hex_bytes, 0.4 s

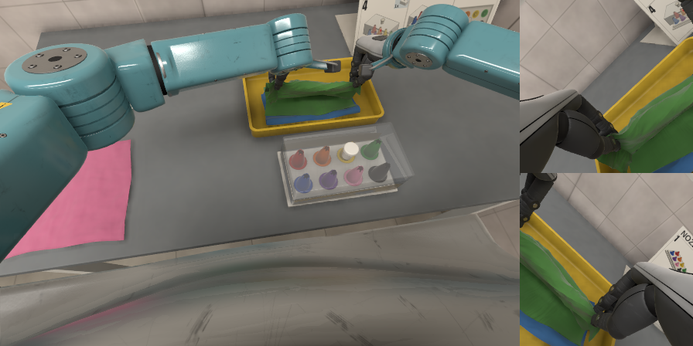R 228 451 450, -1 100 5, -14 -5 99, 0, tips 16 34 124, 22 46 124, 5 44 124. L 40 451 439, -1 100 5, 14 5 -99, 0, tips 16 -38 125, 21 -50 126, 5 -48 125. Base. Head -9 66. Camera 546, 0 91 41, 100 0 0

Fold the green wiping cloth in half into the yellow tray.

8017E580B800800800FFF8008008008008008008008008007FC81B80C800800800FFF800800800800800800800800800800800800800800
